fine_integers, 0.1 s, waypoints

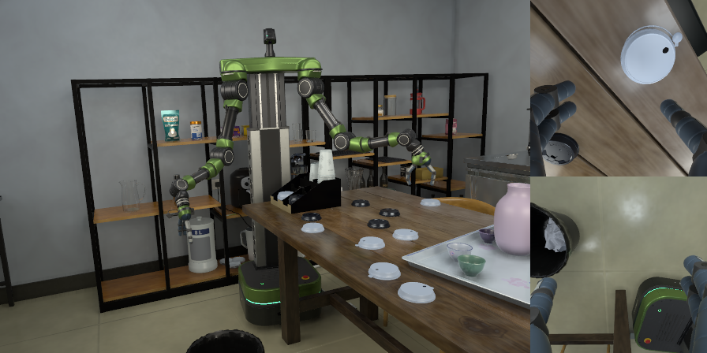R 464 -544 694, 0 0 -100, -97 -26 0, 126, tips 0 -74 145, 12 73 147, -12 73 147. L 571 618 878, -1 0 -100, 56 83 -1, 87, tips 0 53 146, 12 -52 147, -12 -52 146. Base. Camera 2313 -525 1276, -97 20 -17, 21 98 -5
46372,-54370,69380,24895,-19133,-9,12610,0,-7445,14545,1151,7327,14654,-1152,7291,14700,57119,61819,87767,-9259,-29983,85,8745,0,5283,14559,1151,-5179,14714,-1152,-5166,14630,0,0,0

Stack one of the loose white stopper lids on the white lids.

46364,-54441,69342,24814,-19237,10,12610,0,-7370,14582,1151,7386,14646,-1152,7326,14687,57368,67158,84220,-9055,-30031,-37,8709,0,5258,14556,1151,-5169,14701,-1151,-5209,14721,-22,13,4
